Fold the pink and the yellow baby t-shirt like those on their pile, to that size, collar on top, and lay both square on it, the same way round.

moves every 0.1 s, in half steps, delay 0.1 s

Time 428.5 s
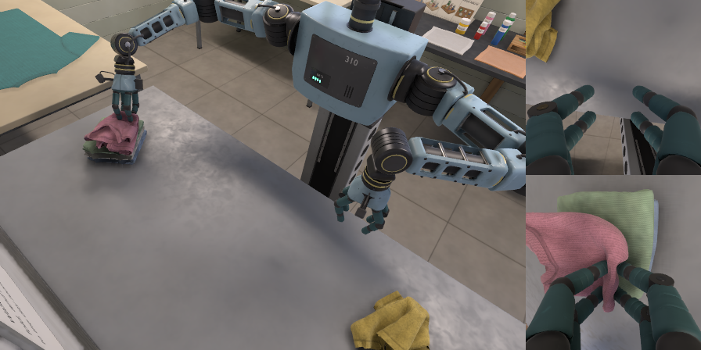C548 R403674467498588453503547588000t519490630i519507630m481503630r481485631e464607538 L571654366500600500413500549044t518530631i519470631m481470631r481531631e647605367

hold
hold
hold
R502500501504500501500
R501496498507500501500
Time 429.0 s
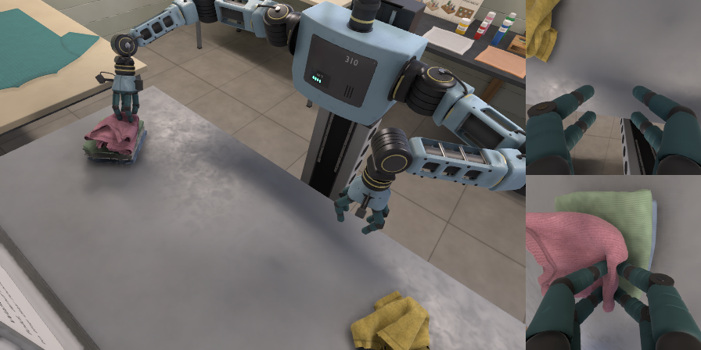C548 R403674468498588453503547588000t519490630i519507631m481503630r481485631e464607538 L571654366500600500413500549044t518530631i519470631m481470631r481531631e647605367

R501490496511500499500
R501484493517502498500
R501476493521502499500
R500470490526502500500
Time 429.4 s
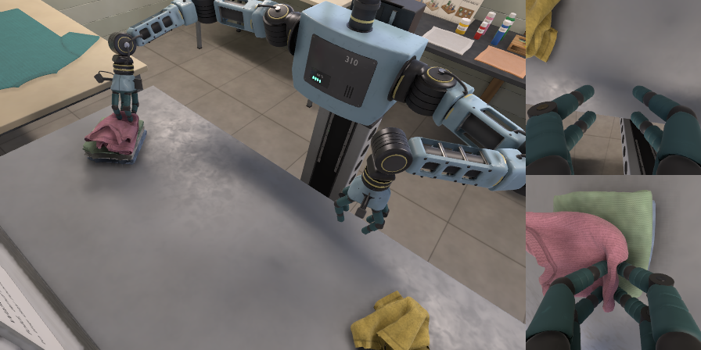C548 R403673467498591458504542591000t519490630i519507631m481503630r481485631e463607537 L571654366500600499413501549044t518530631i519470631m481470631r481531631e647605367

R502468488528500500500
R500468487530502498500e479498462
R501470486531500497500e477496455
R500472484531502497500
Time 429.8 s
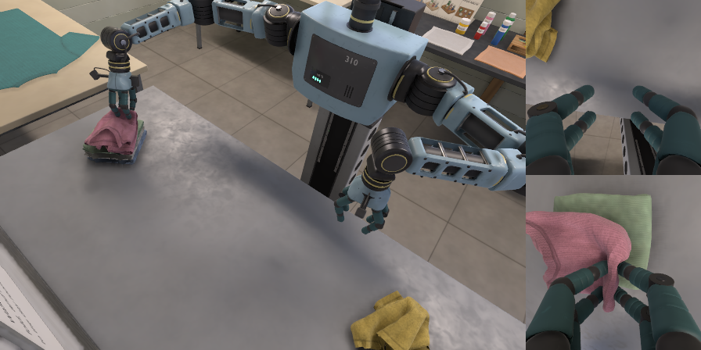C548 R403668466499596472504528596000t519490630i519507631m481503631r481485631e461607533 L571654366500600499413501549044t518530631i519470631m481470631r481531631e647605367

R501476486532500498500
R500478484532500498500
R501480483534500499500
R500480482535500498500
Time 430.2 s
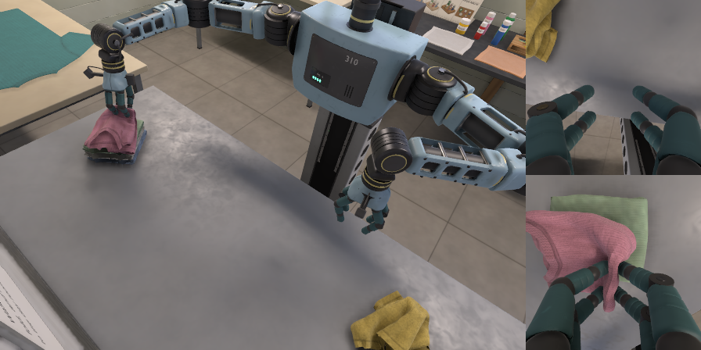C548 R403664464500599488505512599000t519491630i519507631m481504631r481485631e458607526 L571654366500600499413501549044t518530631i519470631m481470631r481531631e647605367

R501480480537500499500
R501480480540500499500
R502480478540500499500t500537470
R502482478540500499500
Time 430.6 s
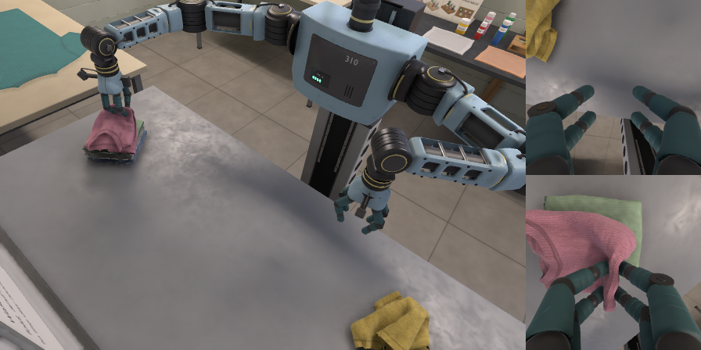C548 R403661461501600507504493600000t519491629i519507631m481504631r481486631e455606515 L571654366500600499413501549044t518530631i519470631m481470631r481531631e647605367

R502482478538500497500
R501484480537500499500
R501486483532500498500r500551447
R501488486528500500500
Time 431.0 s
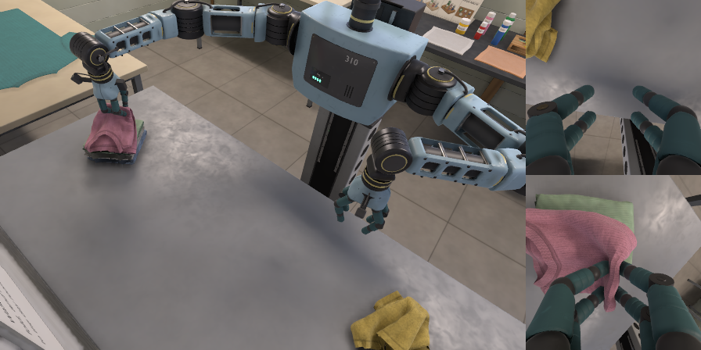C548 R403658458502597526504474596000t519491629i519507631m481504631r481486631e454605502 L571654366500600499413501549044t518530631i519470631m481470631r481531631e647605367

R500492490521500499500i500451443m500453443
R501494493514500501500
hold
R501500498504500501500
